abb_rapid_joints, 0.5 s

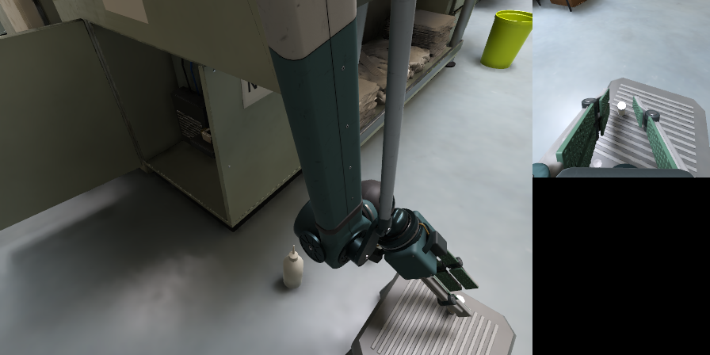R joints -35 83 164 -42 69 68, 914 391 309, 66 -31 -69, -42 -91 0, 50. Torso joints 20. Camera 513 100 958, 2 73 -68, 100 -6 -4
MoveAbsJ [-35.2,82.6,164.0,-42.4,68.9,68.5], vmax, fine, tool0;
g_MoveTo 50.4;
Set_torso [19.9];

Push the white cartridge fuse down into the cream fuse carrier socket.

MoveAbsJ [-35.1,82.9,163.9,-42.0,69.0,68.2], vmax, fine, tool0;
g_MoveTo 10.4;
